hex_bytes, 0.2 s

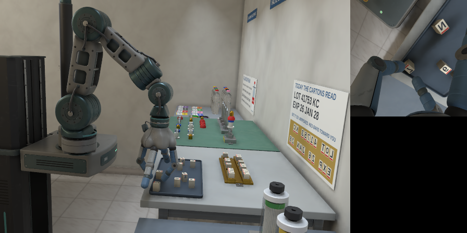R -40 381 951, -1 100 -3, 97 0 -23, 26, tips 0 -22 157, 124 0 139, 0 23 157, -124 0 138. Base. Camera 437, 1 19 98, 100 -5 0

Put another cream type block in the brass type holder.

7FB802827800800800D60800800800800800800800800800800800800800800800
